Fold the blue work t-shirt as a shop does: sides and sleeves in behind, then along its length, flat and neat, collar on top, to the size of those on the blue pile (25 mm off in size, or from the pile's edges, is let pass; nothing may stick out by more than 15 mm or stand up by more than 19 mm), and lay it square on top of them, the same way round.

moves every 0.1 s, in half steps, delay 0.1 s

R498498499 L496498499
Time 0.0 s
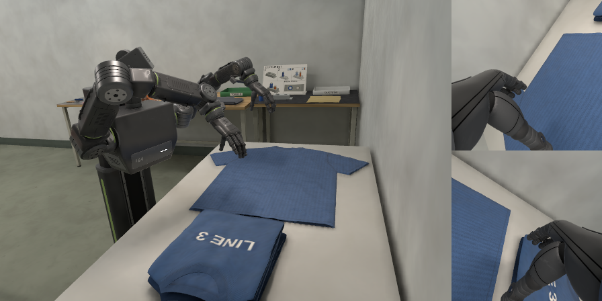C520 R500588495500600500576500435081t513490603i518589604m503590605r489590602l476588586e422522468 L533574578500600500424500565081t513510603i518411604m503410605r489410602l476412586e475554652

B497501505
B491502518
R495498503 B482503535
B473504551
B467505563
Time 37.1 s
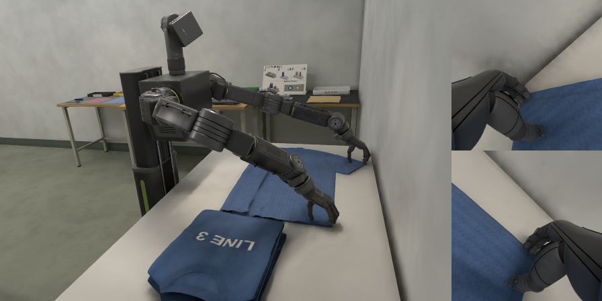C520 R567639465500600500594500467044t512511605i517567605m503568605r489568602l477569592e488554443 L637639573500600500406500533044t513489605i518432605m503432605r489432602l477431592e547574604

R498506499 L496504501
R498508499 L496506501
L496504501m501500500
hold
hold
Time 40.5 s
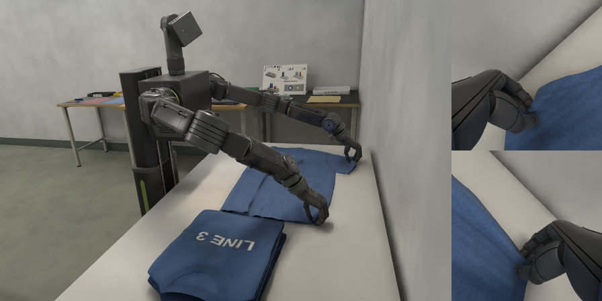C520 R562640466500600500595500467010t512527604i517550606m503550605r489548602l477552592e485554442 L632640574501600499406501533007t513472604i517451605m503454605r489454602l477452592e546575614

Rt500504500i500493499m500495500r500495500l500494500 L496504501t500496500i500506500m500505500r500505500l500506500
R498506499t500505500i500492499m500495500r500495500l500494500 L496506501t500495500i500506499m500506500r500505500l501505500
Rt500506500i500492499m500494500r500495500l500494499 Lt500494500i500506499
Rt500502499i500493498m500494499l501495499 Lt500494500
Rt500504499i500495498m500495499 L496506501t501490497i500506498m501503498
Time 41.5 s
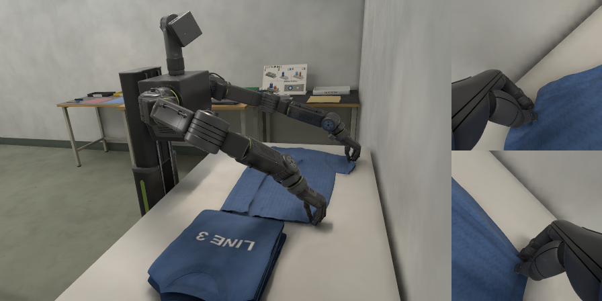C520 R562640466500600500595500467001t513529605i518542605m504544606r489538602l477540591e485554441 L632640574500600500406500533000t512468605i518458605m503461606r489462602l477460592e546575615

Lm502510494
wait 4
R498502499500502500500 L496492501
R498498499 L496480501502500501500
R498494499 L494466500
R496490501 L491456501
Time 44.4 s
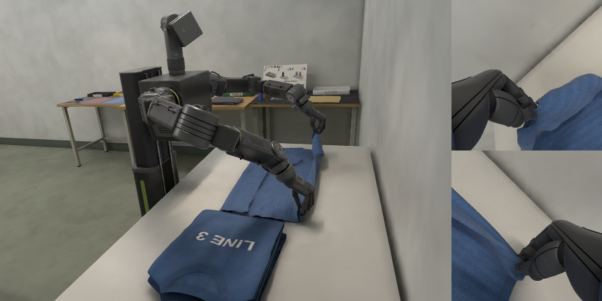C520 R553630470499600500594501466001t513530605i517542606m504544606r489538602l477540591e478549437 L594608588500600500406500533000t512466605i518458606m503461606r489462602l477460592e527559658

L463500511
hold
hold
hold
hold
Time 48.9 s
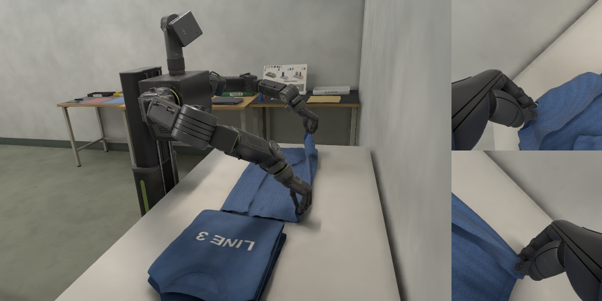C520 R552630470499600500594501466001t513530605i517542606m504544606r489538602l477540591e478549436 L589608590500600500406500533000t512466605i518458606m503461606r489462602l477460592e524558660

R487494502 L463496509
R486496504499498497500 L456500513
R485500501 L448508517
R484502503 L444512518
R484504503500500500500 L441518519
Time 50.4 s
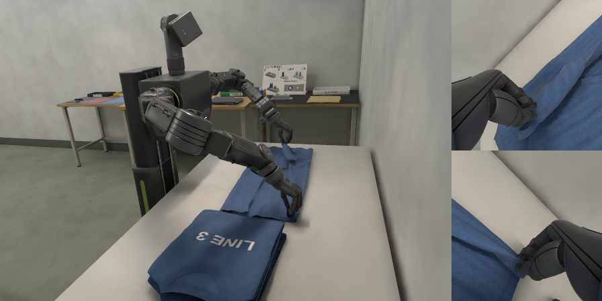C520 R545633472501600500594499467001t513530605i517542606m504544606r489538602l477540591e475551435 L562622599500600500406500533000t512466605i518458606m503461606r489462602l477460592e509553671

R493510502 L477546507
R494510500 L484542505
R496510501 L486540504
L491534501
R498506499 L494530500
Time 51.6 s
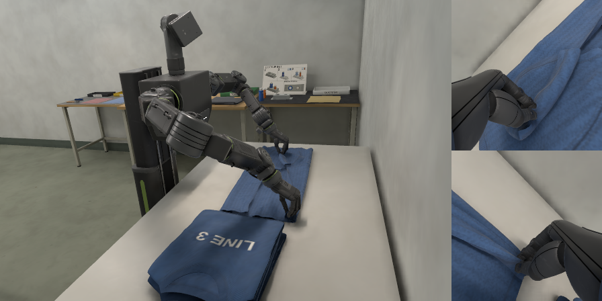C520 R544636473501600500594499467001t513530605i517542606m504544606r489538602l477540591e475553435 L558635600500600500406500533000t512466605i518458606m503461606r489462602l477460592e509556670

hold
R494500500t505535481i498481490 L496498501499500497500t505468482i497520490
R491502501502500501500t503525489i499490495m500495496r500506501l498505501 L493498502t503478489i498511495m501503497r499495500l500497500
R486504504t501504497i500505499m499507498r500513501l498512501 L491498503t501498497i499496499m500490500r499487500l498487501
R484504505t500491500i500514500m499513499r499518500l499517501 L489498503t501511500i500487500m500481502r499484500l499481501
R482504505t500487500i500515500m500512499r500514499 L489498503t500514501i500489499m500485500r501490500l500485500
R482506505t500487500i500514499m500509500r501509499 L489498503t500514501i500488499m500490499r501492500l501493499
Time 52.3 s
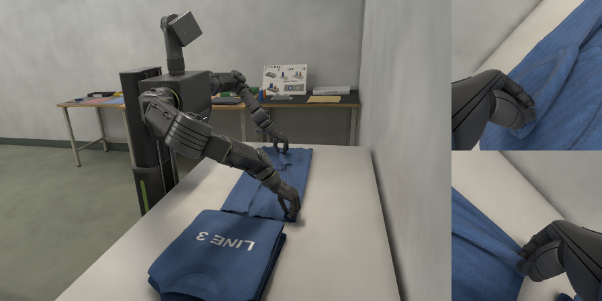C520 R542636473500600500594500467006t513531604i518548605m503550605r489550603l475551592e474553434 L557635601501600500406501533002t512467603i518453605m503452606r488451602l476449593e509556671

R479504506t500494500i500505500m500504500l501505499 L489494503t500506501i500495500m500497499l501497499
R479504508t500499500 L491492501t500501500m500499500l500499499
R477502507i500498500r500501500e498498499 L493486502
R475502507 L497482501i500501500m500501500
R474500508i500499500 L506474502
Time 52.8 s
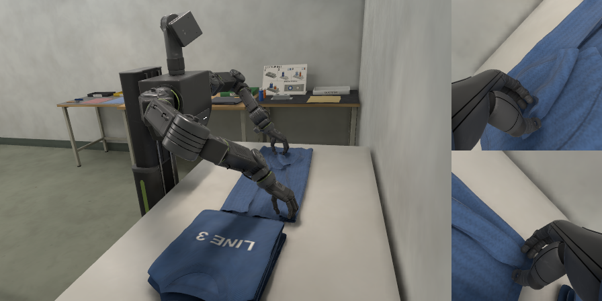C520 R538637475500600500594500467027t513519604i517559605m503559605r490559602l476560592e472554434 L555633601501600500406501533023t513478605i518443605m503443605r489443602l477442592e507554672

R472500510 L513470500
R472498510 L523470501
R470496509 L534472500
R472488508m500499500 L544476501
R472480508 L552482500
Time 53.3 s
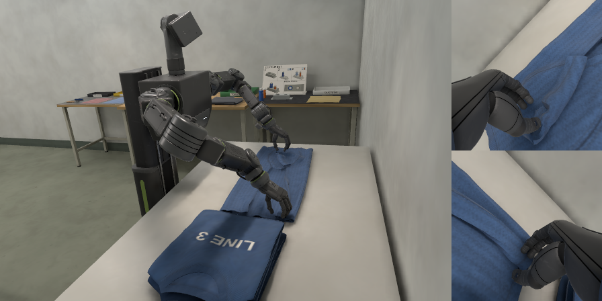C520 R533637477500600500594500467027t513520604i517558605m503559605r490559602l476560592e470554433 L559628602501600500406501533022t512478604i518443605m503443605r489443602l477442592e507553672

R475470507 L557490499
R477462507 L557498499
R482454505 L551504499
R486452504 L540508498
R491464503 L525506500
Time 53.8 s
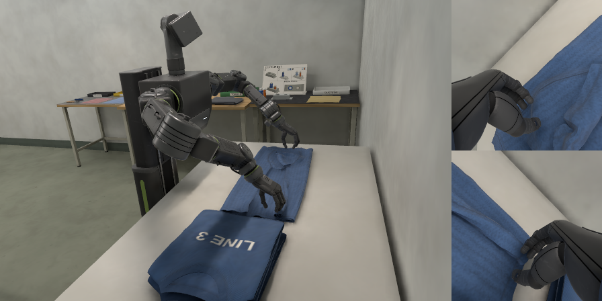C520 R529631478500600500594500467026t513520604i517558605m503558605r490559602l476560592e466551431 L570627601500600500406500533022t512478604i518443605m503443605r489443602l477442592e511556669

hold
hold
hold
hold
R509500499 L498502499
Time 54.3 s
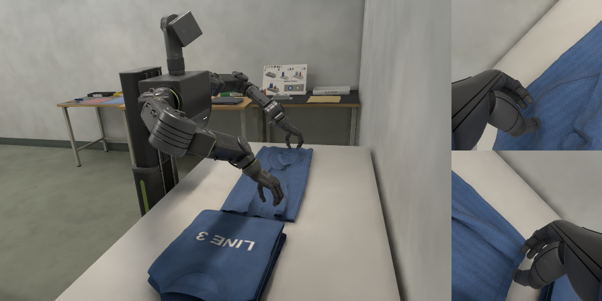C520 R528627478500600500594500467026t513520604i517558605m503558605r490559602l476560592e465550431 L573628601501600500406501533022t512478604i518443605m503443605r489443602l477442592e512557669

R521500499 L497506497
R534500498 L497510497501500503500
R540502498 L497514497
R545504498 L497516497
R545506496 L495518496500500500500
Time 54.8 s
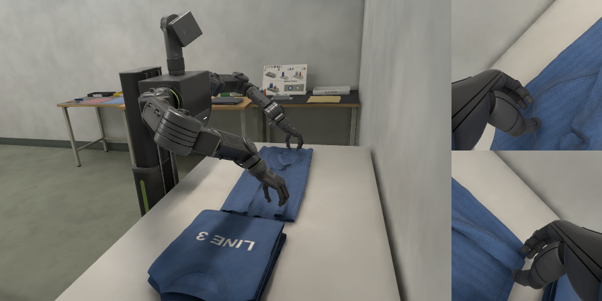C520 R534628478500600500594500467026t513520604i517558605m503558605r490559602l476560592e468550432 L572630601500600500406500533022t512478604i518443605m503443605r489443602l477442592e513557668

R545508496 L495520496
R544512495 L495520496e508504496
R542520494 L493520496e510500495
R538528493 L493516496e508504494
R527534494 L490516497
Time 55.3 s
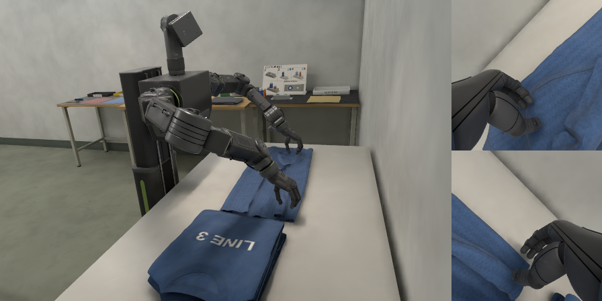C520 R543630477500600500594500467026t513520604i517558605m503558605r490559602l476560592e474550434 L572634600500600500406500533022t512478604i518443605m503443605r489443602l477442592e514559668

R516534497 L490514497
R503534499 L490512499
R493528502 L490510499
R486520504 L487508500
R482510505e500502500 L484504499
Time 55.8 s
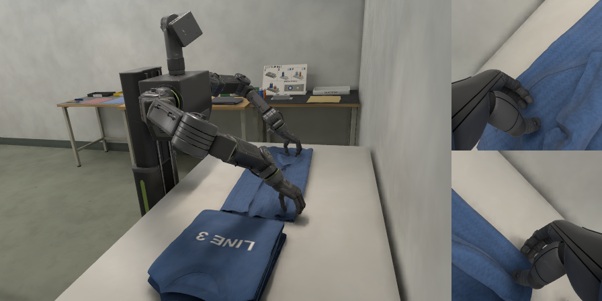C520 R545637477500600500594500467026t513520604i517558605m503558605r490559602l476560592e477555436 L570637600500600500406500533022t512478604i518443605m503443605r489443602l477442592e514560667

R479504506 L479500500
R479500506 L477498501
R477500507 L475498500
R475498507 L473498500
R472500508 L472500502
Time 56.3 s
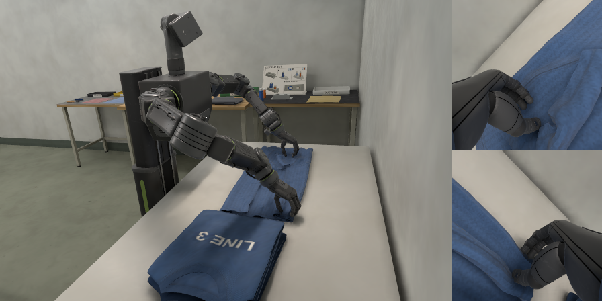C520 R542638478500600500594500467026t513520604i517558605m503558605r490559602l476560592e477555436 L567637600500600500406500533022t512478604i518443605m503443605r489443602l477442592e513559668

R472500508 L470500501
R472500510 L470498501
R472498510 L468498500
R470498509 L468498500
R470500509 L466500502
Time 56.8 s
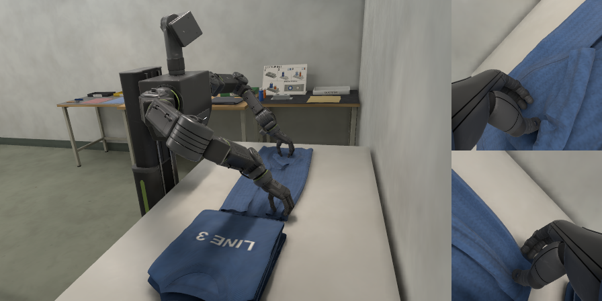C520 R537638480500600500594500467026t513520604i517559605m503558605r490559602l476560592e474555435 L561637600500600500406500533022t512478604i518443605m503443605r489443602l477442592e511558669

R470500509 L466500500
R470500509 L466500500
R468500509 L466498500
R467500510 L466498502
R468500509 L466498502
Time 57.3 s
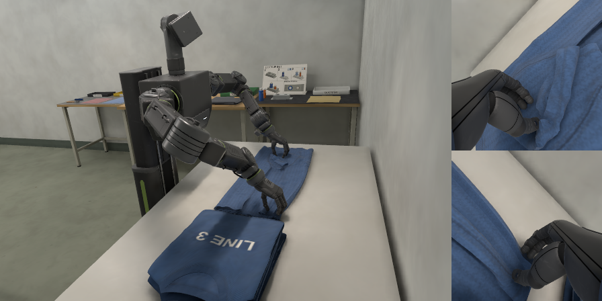C520 R531638482500600500594500467026t513520604i517559605m503558605r490559602l476560592e472556434 L555637601500600500406500533022t512478604i518443605m503443605r489443602l477442592e509557670

R467498510 L466498502
R468498509 L464498501
R470498509 L466498502
R472494510 L470494503
R474490508 L476492503
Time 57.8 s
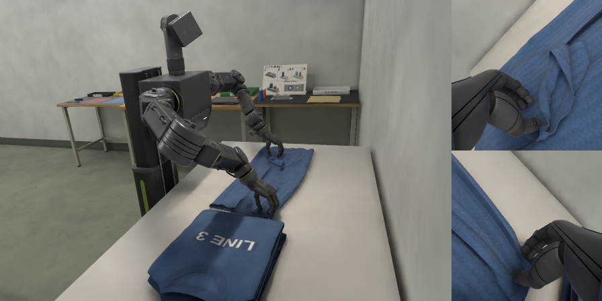C520 R525637484500600500594500467026t513520604i517559605m503558605r490559602l476560592e469557433 L548637601500600500406500533022t512478604i518443605m503443605r489443602l477442592e507555672

R481486507 L484488503
R486482504 L491486501
R491480501 L499482504
R494476500 L503478505
R496476501 L504476508
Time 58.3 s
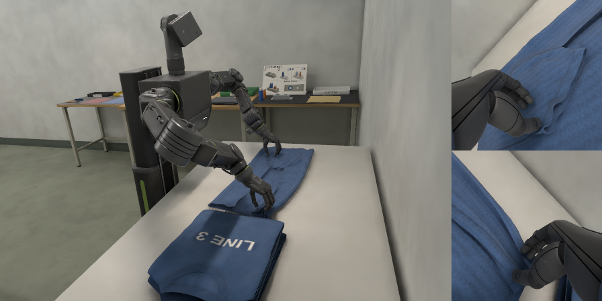C520 R522634485500600500594500467026t513520604i517559605m503558605r490559602l476560592e468556432 L547634602500600500406500533022t512478604i518443605m503443605r489443602l477442592e505553673

R496474501e501478498 L508474509
R496474501e500482500 L509472511
R496474501 L511474512
R498480499 L507480511
hold
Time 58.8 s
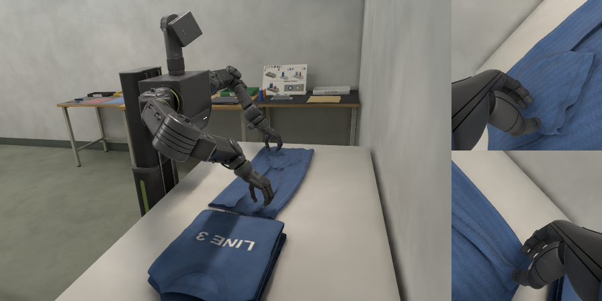C520 R522630485500600500594500467026t513520604i517559605m503558605r490559602l476560592e467553431 L548630604500600500406500533022t512478604i518443605m503443605r489443602l477442592e503550674

hold
hold
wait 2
R503502497499500502500t500502500i500497500m500498500r500497500l500497500
R508504494t500508500i500495500m500492500r500492500l500495500
R515506492501500504500t500510500i500495500m500495500r500495500l500495500
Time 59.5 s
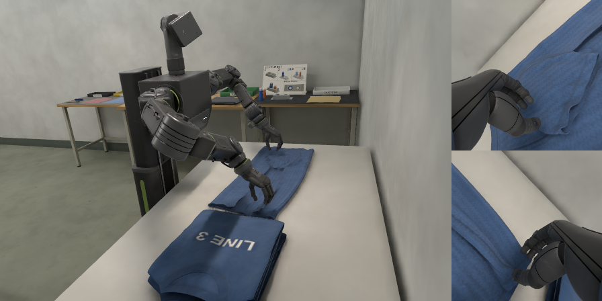C520 R522629484500600500594500467024t513521604i517557605m503557605r490558602l476559592e467553431 L549629604500600500406500533022t512478604i518443605m503443605r489443602l477442592e502549674

R518508489t500504500i500495500m500495500r500495500l501495500
R523508486503500505500t500503500i500495500m500496500r500496500l501495500
R524510485503500505500t500503499i500498499m500499500
R526510483502500507500t501514496i500493498m500497499
R524510485t500501500i500499500m501500500l500499500
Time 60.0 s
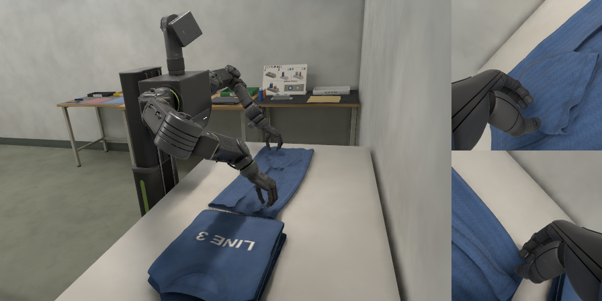C520 R526631482496600501594504467008t513529604i517550605m503550605r490550602l477552592e468552432 L549629604500600500406500533022t512478604i518443605m503443605r489443602l477442592e502549674

R521510486501500504500t501507498i500495499m500497499
R516508488501500503500t499495502i500501501m500499501
R511504493501500503500t500503499i500498499m500499500
Rt499495502i500502501m500501501
hold
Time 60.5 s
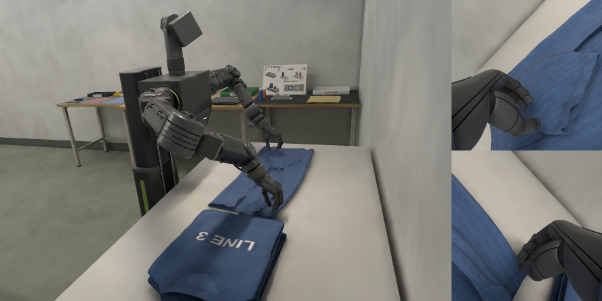C520 R530633480493600502594507467001t513534603i517547604m504548605r490549602l477551592e470552433 L549629604500600500406500533022t512478604i518443605m503443605r489443602l477442592e502549674

hold
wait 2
R496504499
R496508501
R494514500
R494518500
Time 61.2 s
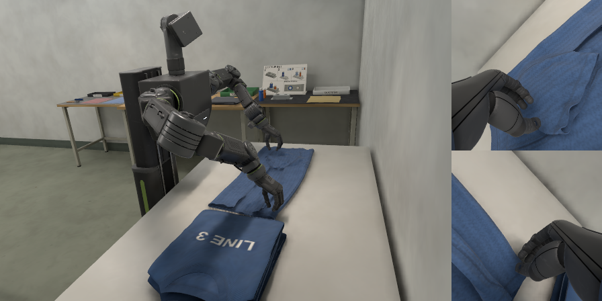C520 R530633480493600502594507467006t512530605i518548605m503549605r490549602l477551592e470552433 L549629604500600500406500533022t512478604i518443605m503443605r489443602l477442592e502549674

R494522500
R494522500
R493520502
R493516502
R496510501
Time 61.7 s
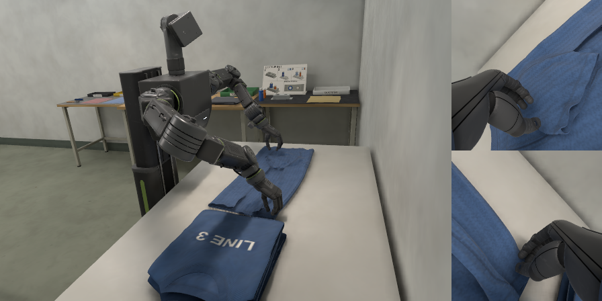C520 R529637480493600502594507467006t512530605i518548605m503549605r490549602l477551592e471554433 L549629604500600500406500533022t512478604i518443605m503443605r489443602l477442592e502549674

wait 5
R498500499
hold
R496502499
hold
hold
hold
hold
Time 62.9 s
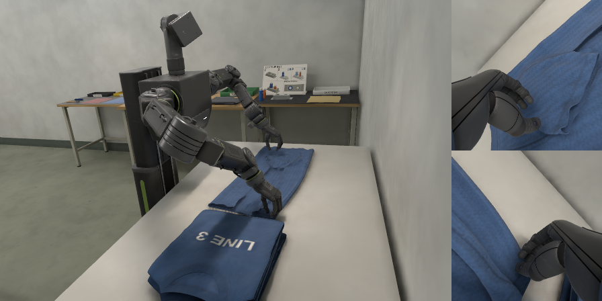C520 R529639480493600502594507467006t512530605i518548605m503548605r490549602l477551592e471555433 L549629604500600500406500533022t512478604i518443605m503443605r489443602l477442592e502549674

hold
hold
R498502499m500499500
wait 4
Rm500501500
hold
hold
Ri500501500
Rt500497500i500503500m500503500r500502500l500502500
R500500500t500492500i501510500m499510500r500508500l500507500
R503500499t500487500i501517499m499516499r500513500l500513500
R505500497t500483500i500524498m500522499r500516500l500514500
R508500496t500482500i500527497m500526498r500517500l499518500
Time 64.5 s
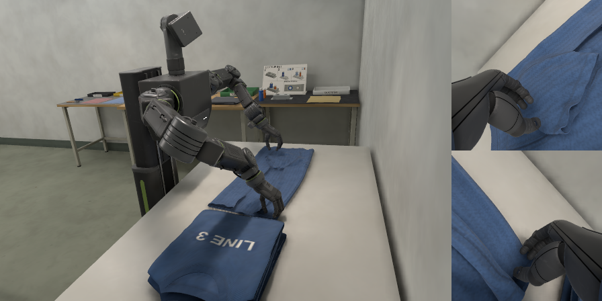C520 R529639480493600502594507467026t512521605i518560605m503560604r490559602l477560592e471555433 L549629604500600500406500533022t512478604i518443605m503443605r489443602l477442592e502549674

R508502496t500481500i499528496m501528497r500514501l500515499
R508502496t500481499i499528495m501528495r500517500l500514496
R506500496t500484499i499522494m501523495r500518499l500512495
R506500496i500502501m500506501r500517498
R506500496i501490505m500493505r500512498l500506497
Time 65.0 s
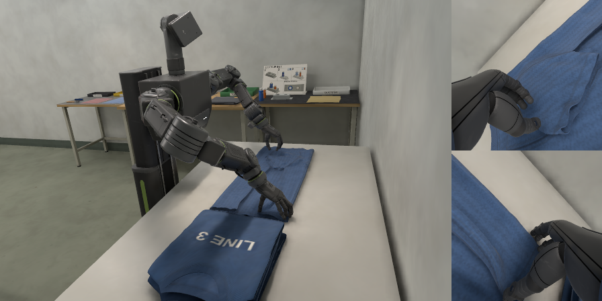C520 R531639479493600502594507467081t512492604i517600599m504600599r490588602l476584588e471555433 L549629604500600500406500533022t512478604i518443605m503443605r489443602l477442592e502549674

R506502496i501488506m500489506r500507498
R506500496m500492503r500503499
R506500496i500496502m499494502r500498500
R506502496i500497501m499495501r500495501
R506502496m499495501r500494502
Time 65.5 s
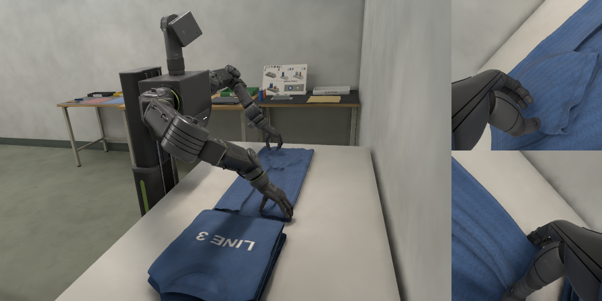C520 R532639478494600502594507467081t512491604i518588605m504589605r490592601l477586587e472555434 L549629604500600500406500533022t512478604i518443605m503443605r489443602l477442592e502549674

R506502496
R506502496
R506502496
R506502496i500503499
R506502496m500501500
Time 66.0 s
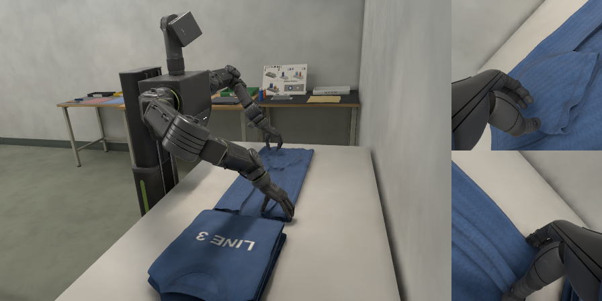C520 R534639478494600502594507467081t512491604i518584606m503585605r490588602l477586587e472555434 L549629604500600500406500533022t512478604i518443605m503443605r489443602l477442592e502549674

R506502496i500504498m500502500
R506502494m500503500
R506500494i500504498
R506500494i500505498m500503500
R508500496i500506498m500503500
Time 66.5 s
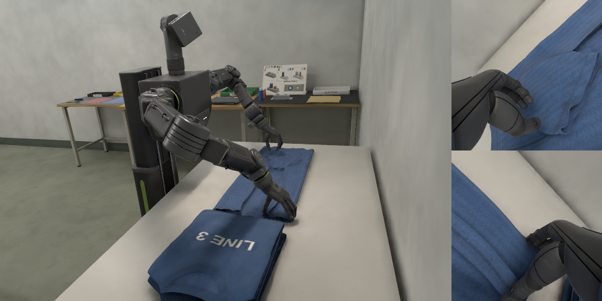C520 R535639477493600502594507467081t512491604i518585606m503587605r490588602l477586587e473555434 L549629604500600500406500533022t512478604i518443605m503443605r489443602l477442592e502549674

R508502496m500501500
R505500497i500503499
R503500497i500499500
R501500498i500498501
hold
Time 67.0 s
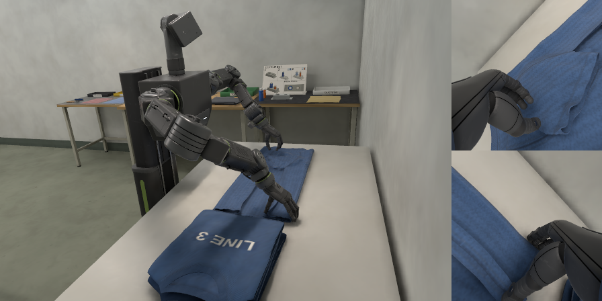C520 R536639476493600502594507467081t512491604i518588604m503588605r490588602l477586587e473555434 L549629604500600500406500533022t512478604i518443605m503443605r489443602l477442592e502549674

R498502499
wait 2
R498494499t500505501i500498501m500497500r500498500l500498501
R498488499t500511501i500492501m500492500r500492500l500494503
R498482499t500514501i500488501m500488500r500489500l500491504
R497480501t500511500m500488500r500489500
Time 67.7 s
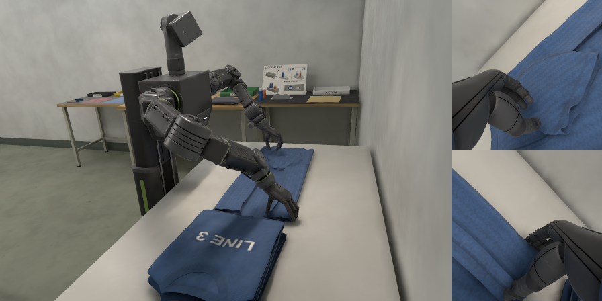C520 R537638476493600502594507467071t512499605i517582607m503583605r490583603l477583589e473555434 L549629604500600500406500533022t512478604i518443605m503443605r489443602l477442592e502549674

R497478501t500509499m500488500r500489500l500492502
R497480501t500510500i500494499m500488500r500489500l500490501
R499478504t500512500i500491499m500488500r500489500l500486501
R502478507t500511500i500490500m500488500r500488500l500487500
R505478512t500510500i500489500m500488500r500488500l500488500
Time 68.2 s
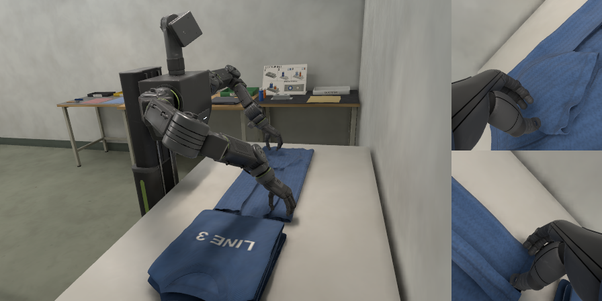C520 R537634477493600502594507467035t512517605i517567605m503562605r490563603l477563592e473552434 L549629604500600500406500533022t512478604i518443605m503443605r489443602l477442592e502549674

R507480517t500510500i500488500m500488500r500487500l500488500
R508486520t500510500i500487500m500494500r500494500l500495500
R510490522t500504500i500489500m500495500r500494499l500495500
R512494523t500504500i500494500
R512498523t501507498i500496499m500497499
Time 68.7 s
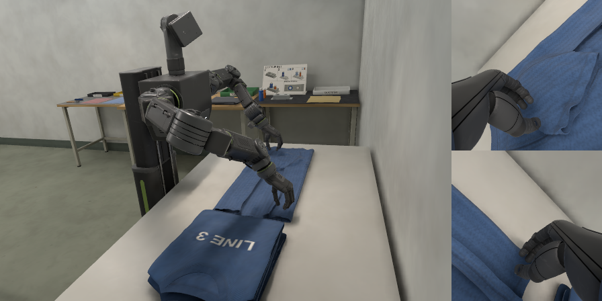C520 R538632480493600502594507467011t512528605i517551606m503550606r490551602l476553592e475551435 L549629604500600500406500533022t512478604i518443605m503443605r489443602l477442592e502549674

R513500525t502519493i500491496m500494497
R513500525t500501500i500499500m500499500
R513500525t499495502m500501501
R513500525
R511500525t500496501
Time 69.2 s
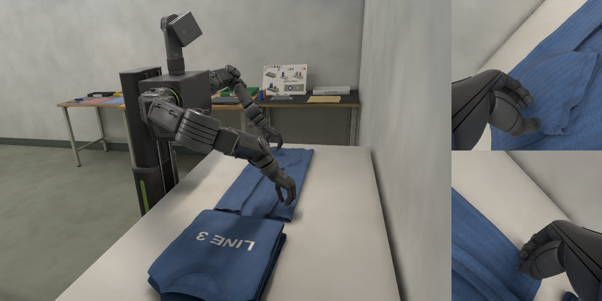C520 R541632485493600502594507467003t512532604i517548605m503548605r490550602l476551592e480552438 L549629604500600500406500533022t512478604i518443605m503443605r489443602l477442592e502549674

R511500525
R512504523
R512506521
R511510518
R509514518
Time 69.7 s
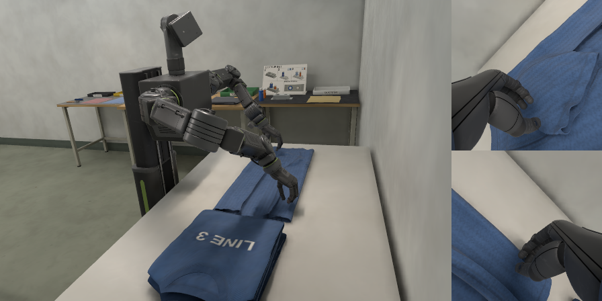C520 R544632489493600502594507467006t512530605i517549606m503548605r490550602l476551592e484553441 L549629604500600500406500533022t512478604i518443605m503443605r489443602l477442592e502549674

R508516515
R505518510
R503518505
R499518502
R498518499
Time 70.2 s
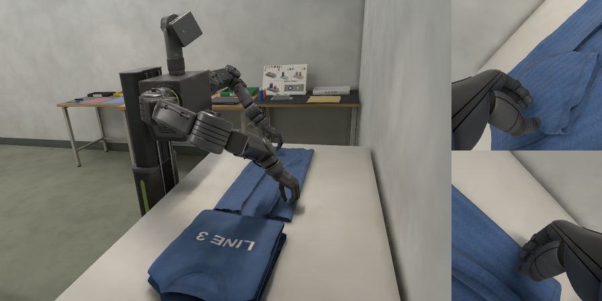C520 R546636492493600502594507467006t512530605i517549606m503548605r490550602l476551592e487555443 L549629604500600500406500533022t512478604i518443605m503443605r489443602l477442592e502549674

R498518499
hold
hold
hold
hold
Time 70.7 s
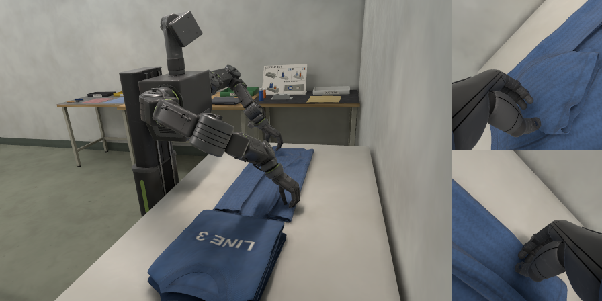C520 R546638492493600502594507467006t512530605i517548605m503548605r490550602l476551592e487557444 L549629604500600500406500533022t512478604i518443605m503443605r489443602l477442592e502549674

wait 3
R499502497
Ri501500500
hold
hold
Ri500501500
hold
Rm500501500
hold
hold
R498502499
Ri499501500
hold
hold
R498502499
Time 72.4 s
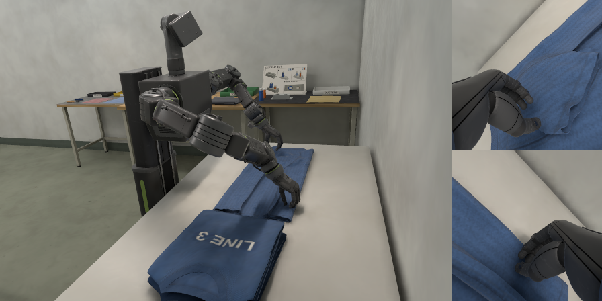C520 R546639492493600502594507467006t512530605i518548605m503549605r490550602l476551592e487558444 L549629604500600500406500533022t512478604i518443605m503443605r489443602l477442592e502549674

hold
hold
R496502499i501501501
hold
hold
Rm500501501
R498502499
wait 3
Rt500495500i500507500m500507500r500505500l501505500
R494502500t500489500i500515500m500514500r500509500l501509500
R491502501t500483500i499522499m500517500r500513500l500511501
R491502501t500477499i499528498m500522499r500515501l499517500
R491502501t500479499i499530496m500527497r500518500l500515500
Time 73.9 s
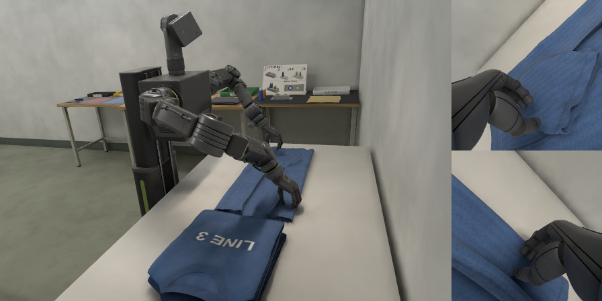C520 R545639492493600502594507467025t512521605i518559605m503559605r490558602l477559592e487558444 L549629604500600500406500533022t512478604i518443605m503443605r489443602l477442592e502549674

R491502501t500481499i499528495m500532495r500515501l501515497
R489502501t500485500i500528493m500530494r500518500l501512496
R489500501t500489499m500524494r500519499l501509496
R489500501t500493499i501505499m500516497r500517498l500507497
R489502501i501490505m500502502r500512497l499506497
